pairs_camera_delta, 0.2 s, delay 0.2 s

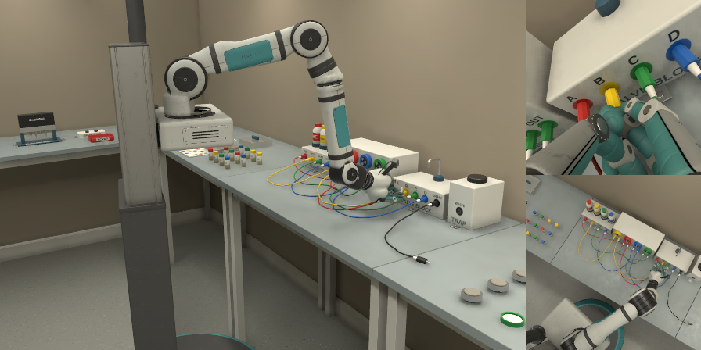R 444 56 1684, 80 25 55, -32 95 3, 18, tips 0 30 94, 9 10 145, -3 -6 133, 7 -12 111, -10 7 145. Base. Camera 578, -3 -96 -27

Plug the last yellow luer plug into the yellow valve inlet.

position x=+14 y=-9 z=+5 rotation rx=+0.4 ry=+0.1 rz=-1.1 grip=+4 thumb thumb_x=+0 thumb_y=-2 thumb_z=+6 index index_x=-2 index_y=-9 index_z=+2 middle middle_x=+1 middle_y=-1 middle_z=+0 ring ring_x=+5 ring_y=-5 ring_z=-18 little little_x=+2 little_y=-10 little_z=+1 | base forward=+0 left=+0 turn_left=+0.0
